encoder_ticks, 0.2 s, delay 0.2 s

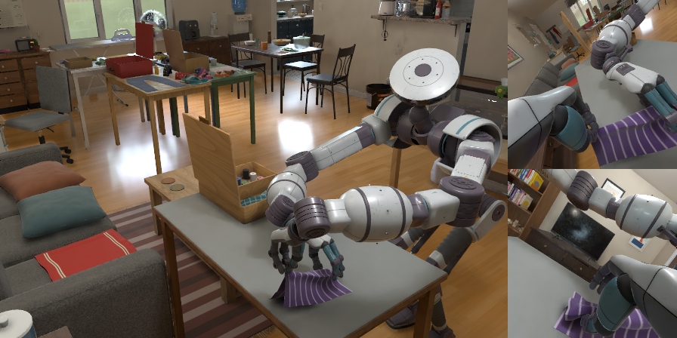R joints 108 7 -72 67 121 -54 -63, 769 308 49, -10 47 -87, -18 86 49, 56, tips 21 20 153, 30 96 155, 5 96 154. L joints 129 41 -86 52 122 -81 -69, 929 336 135, 0 0 -100, -20 98 0, 0, tips 21 -54 150, 30 -67 153, 6 -67 153. Torso joints 262. Base. Camera 1440 1294 915, -36 -84 -40, -91 41 -3
3273,2129,1225,2812,3426,1433,1336,56,21,20,153,30,96,155,5,96,154,3518,2515,1064,2636,3439,1129,1261,0,21,-54,150,30,-67,153,6,-67,153,262,0,0,2048

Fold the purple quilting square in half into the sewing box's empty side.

3324,2116,1167,2808,3384,1424,1400,56,21,20,153,30,96,155,5,97,154,3517,2515,1064,2636,3439,1130,1260,0,23,-62,147,29,-60,150,6,-65,152,262,0,0,2048
